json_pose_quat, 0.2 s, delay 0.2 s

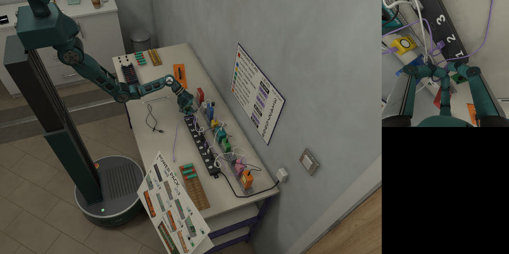R 614 -97 96, 31 -8 -95, -44 87 -22, 4, tips 0 -8 136, 12 7 153, -8 5 136. Base. Camera 221 -1145 1298, 22 60 -77, 94 -34 1
{"arm": {"position": [0.614, -0.097, 0.096], "rotation": [0.141, -0.241, 0.957, -0.079], "gripper": 0.004, "thumb": [0.000, -0.008, 0.136], "index": [0.012, 0.007, 0.153], "middle": [-0.008, 0.005, 0.136]}, "base": [0.000, 0.000, 0.000]}

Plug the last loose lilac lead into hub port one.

{"arm": {"position": [0.614, -0.097, 0.086], "rotation": [0.139, -0.238, 0.957, -0.089], "gripper": 0.000, "thumb": [0.000, 0.004, 0.127], "index": [0.004, 0.002, 0.149], "middle": [0.007, -0.003, 0.123]}}
